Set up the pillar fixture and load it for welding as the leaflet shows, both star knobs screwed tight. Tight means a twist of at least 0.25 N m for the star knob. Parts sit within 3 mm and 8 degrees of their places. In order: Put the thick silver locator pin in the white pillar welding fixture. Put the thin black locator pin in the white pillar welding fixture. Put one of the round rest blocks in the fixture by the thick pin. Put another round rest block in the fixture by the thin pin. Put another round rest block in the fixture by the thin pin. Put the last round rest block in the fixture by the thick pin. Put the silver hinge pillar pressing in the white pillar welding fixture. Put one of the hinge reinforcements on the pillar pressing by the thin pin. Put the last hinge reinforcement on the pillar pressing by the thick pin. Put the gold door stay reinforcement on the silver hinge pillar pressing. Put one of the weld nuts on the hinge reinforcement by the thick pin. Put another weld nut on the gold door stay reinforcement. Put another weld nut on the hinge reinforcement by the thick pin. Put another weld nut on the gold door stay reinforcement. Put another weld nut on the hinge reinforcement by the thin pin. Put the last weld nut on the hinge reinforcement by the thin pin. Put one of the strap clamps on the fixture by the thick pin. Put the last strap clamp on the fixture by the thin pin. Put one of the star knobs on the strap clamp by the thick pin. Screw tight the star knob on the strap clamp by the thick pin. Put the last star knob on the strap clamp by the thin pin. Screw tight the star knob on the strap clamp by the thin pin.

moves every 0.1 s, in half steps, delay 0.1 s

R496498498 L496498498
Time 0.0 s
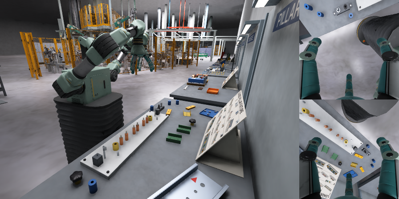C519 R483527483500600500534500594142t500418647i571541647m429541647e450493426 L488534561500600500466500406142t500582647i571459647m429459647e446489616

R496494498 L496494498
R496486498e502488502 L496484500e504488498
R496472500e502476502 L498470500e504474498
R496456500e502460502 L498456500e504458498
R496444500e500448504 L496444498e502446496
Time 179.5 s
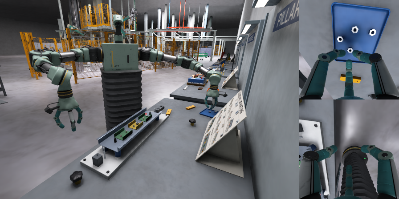C519 R404586410500600500439500579069t500458647i537521647m463521646e352510456 L624606522500600500487500401022t500519647i517491647m484490647e580522572

hold
hold
L494514502500498500500
L492530499498494500500
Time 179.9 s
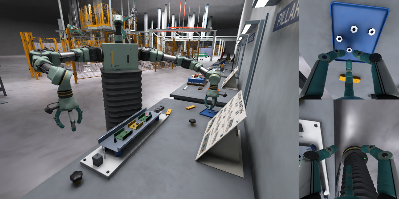C519 R404586410500600500439500579069t500458647i537521647m463521646e352510456 L624607522500600500487500401022t500519647i517491647m484490647e580522572

L492540499
L494536498
L496530500
L498524502
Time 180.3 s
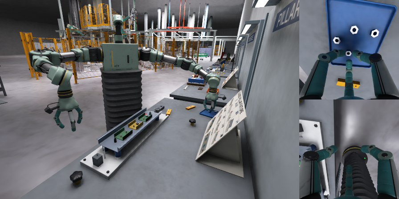C519 R404586410500600500439500579069t500458647i537521647m463521646e352510456 L623613522500600500489500401022t500519647i517491647m484490647e579526571

L498516502
hold
L496500502
hold
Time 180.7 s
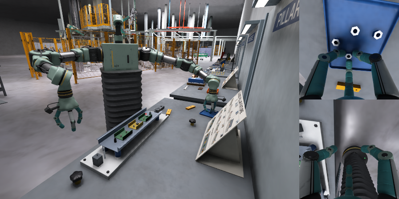C519 R404586410500600500439500579069t500458647i537521647m463521646e352510456 L624615522500600499489499401022t500519647i516490647m484490646e579527570

hold
Lt500495500i496502500m503502500
Lm504503500
Lt500494500i495503500
Lt500494500i495503500m504503500
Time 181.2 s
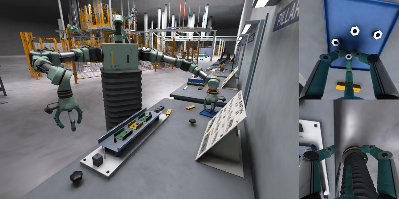C519 R404586410500600500439500579069t500458647i537521647m463521646e352510456 L623615522500600499489499401015t500514647i514492647m486492647e579527570

Lt500497498i497502498m503502498
Lt500494496i492505495m508505495
Lt500490494i487508492m513508492
Li487508492m513508492
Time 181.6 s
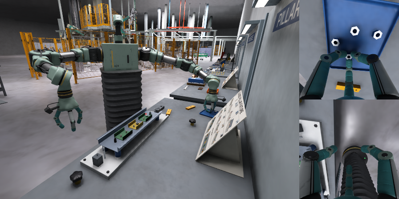C519 R404586410500600500439500579069t500458647i537521647m463521646e352510456 L623615522500600499489499401012t500513646i512493646m488493646e579527570

Lt500490495m513507493
hold
hold
L496476504
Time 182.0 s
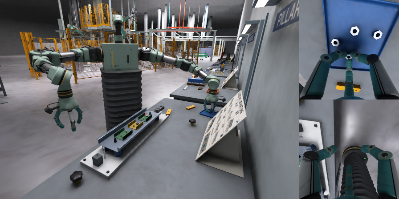C519 R404586410500600500439500579069t500458647i537521647m463521646e352510456 L623615522500600499489499401011t500513646i512493646m488493646e579527570

L494448502
L486406495500498500500
L469378487500496500500
L434374473500490500500
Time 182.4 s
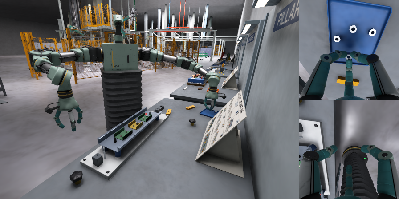C519 R404585410500600500439500579069t500458647i537521647m463521646e352510456 L621601520500600499490499400011t500513646i512493646m488493646e580521574

L399390458500486500500
L368424441502482500500
L351456434502480500500
L341480429500478500500
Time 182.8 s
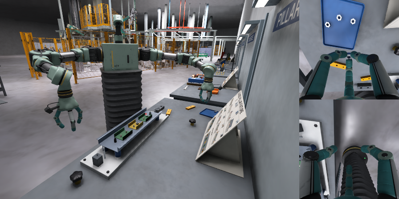C519 R404585410500600500439500579069t500458647i537521647m463521646e352510456 L603589512501600500499500400011t500513646i512493646m488493646e581515578

L339492429500478500500
L339496429500476502500
L339496429500476502500
L339496429500476502500
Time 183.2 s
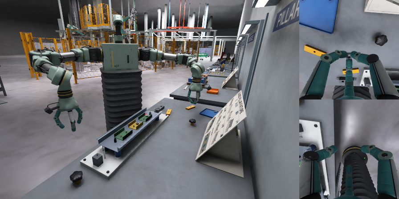C519 R404586410500600500439500579069t500458647i537521647m463521646e352510456 L577588500501600500512500401011t500513646i512493646m488493646e581517570

L339496429500478500500
L339496429500478500500e471524387
L339498429500478502500e463520381
L339498429500478502500e452524374
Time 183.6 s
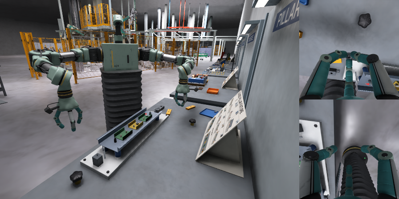C519 R404586410500600500439500579069t500458647i537521647m463521646e352510456 L551588488501600500524500403011t500513646i512493646m488493646e577521553

L339498431500478502500
L339496431500478500500
L339496431500476500500
L341498429500476500500
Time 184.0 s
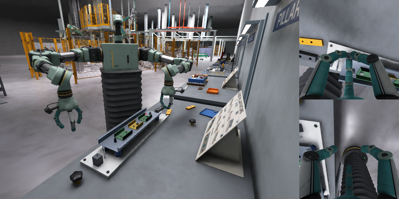C519 R404586410500600500439500579069t500458647i537521647m463521646e352510456 L521588474500600501538500408011t500513646i512493646m488493646e567525532

L343500429498478500500
L355504436498480502500
L370510445498482502500
L403516460500486502500
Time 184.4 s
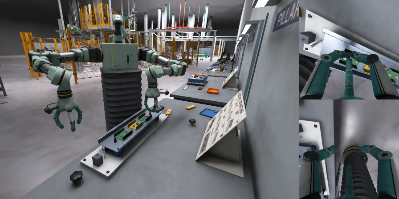C519 R404586410500600500439500579069t500458647i537521647m463521646e352510456 L500589464500600500547500412011t500513646i512493646m488493646e550529514

L434518473500490500500
L465518485
L484514495
hold
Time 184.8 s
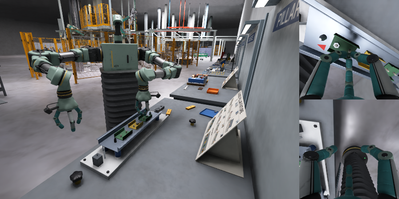C519 R404586410500600500439500579069t500458647i537521647m463521646e352510456 L491592460500600501551500414011t500513646i512493646m488493646e543532508

L500504502
hold
hold
hold
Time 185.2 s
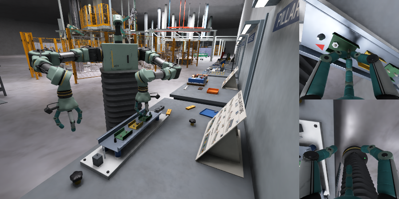C519 R404586410500600500439500579069t500458647i537521647m463521646e352510456 L491593460500600500551500414011t500513646i512493646m488493646e542532508

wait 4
L504498504
L506498504
hold
hold
hold
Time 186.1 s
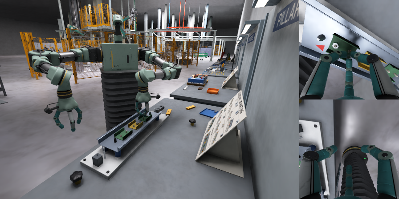C519 R404586410500600500439500579069t500458647i537521647m463521646e352510456 L492593460500600500551500414011t500513646i512493646m488493646e543532509

hold
L502500502
L502506502498500500500
L504510502
L504512504
L504510504
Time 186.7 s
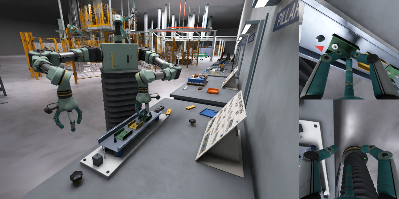C519 R404586410500600500439500579069t500458647i537521647m463521646e352510456 L492595460500600500551500414011t500513646i512493646m488493646e543533509

L502510502
L500512502
L500512502
hold
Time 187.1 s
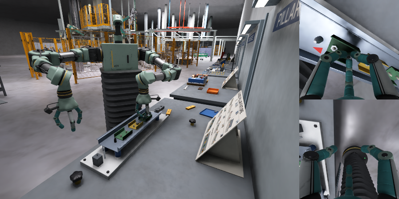C519 R404586410500600500439500579069t500458647i537521647m463521646e352510456 L492597460500600500551499414011t500513646i512493646m488493646e542534509

hold
L502496502
hold
hold
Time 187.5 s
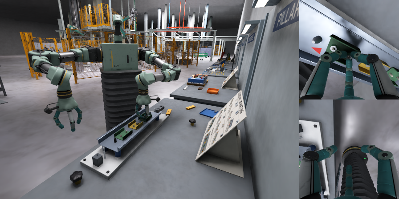C519 R404586410500600500439500579069t500458647i537521647m463521646e352510456 L492597460500600500551500414011t500513646i512493646m488493646e542535509

hold
hold
hold
L504496504t500493497i491505496m510505495
Lt500498499i497502499m503501499
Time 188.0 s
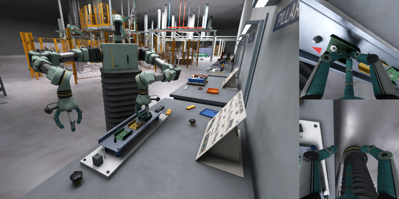C519 R404586410500600500439500579069t500458647i537521647m463521646e352510456 L492597460500600500551499414012t500513646i512492646m487493646e542535509

Lt500501500i501500500m499500500
Lt500502500i502499500m498499500
Lt500503500i503499500m498499500
hold
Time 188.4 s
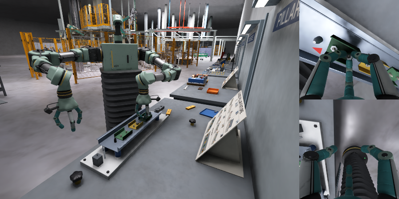C519 R404586410500600500439500579069t500458647i537521647m463521646e352510456 L492597460500600500551499414017t500515646i514491646m485492646e543535509

Lt500503500
hold
hold
hold
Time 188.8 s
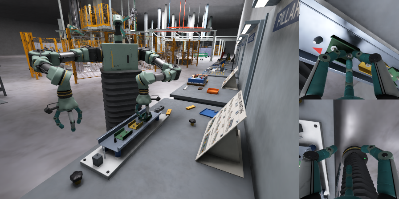C519 R404586410500600500439500579069t500458647i537521647m463521646e352510456 L492597460500600500551499414020t500518646i515491647m484491647e543534509

L502492502t500501500
L502478502
L502458506
L506440523
L511434539m499499500
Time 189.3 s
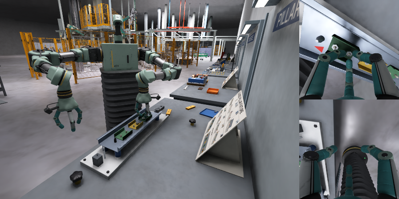C519 R404586410500600500439500579069t500458647i537521647m463521646e352510456 L492592461500600499551499414020t500518646i515491647m484491647e544531509

L512448547i501500500
L513468543
L508486529
hold
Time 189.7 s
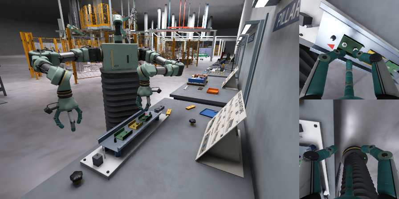C519 R404586410500600500439500579069t500458647i537521647m463521646e352510456 L494586467500600499551499414021t500518646i516491647m484491647e549528512

hold
L500498504
Lt500501500
hold
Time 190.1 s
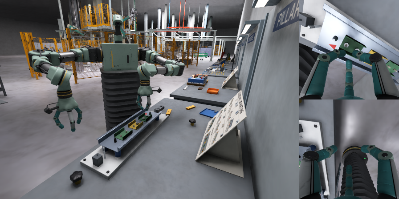C519 R404586410500600500439500579069t500458647i537521647m463521646e352510456 L494586468500600500551499414022t500519646i516491647m483491647e549528512

B500500495
B501501482
B503503464
B505504447
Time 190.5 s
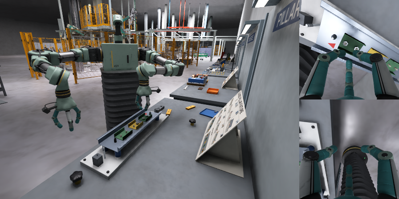C519 R395586412500600500444500583069t500458647i537521647m463521646e348510459 L488586464500600499546499411022t500519646i516491647m483491647e547528507

B506504435
B506504429
B506504428
B506504433
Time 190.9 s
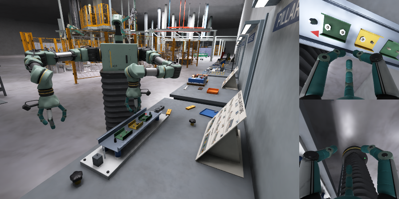C519 R371586419500600500458500591069t500458647i537521647m463521646e331510476 L472586455500600500530500405022t500519646i516491647m483491647e536528485

B505504443
B503503458
B501501477
L504498502
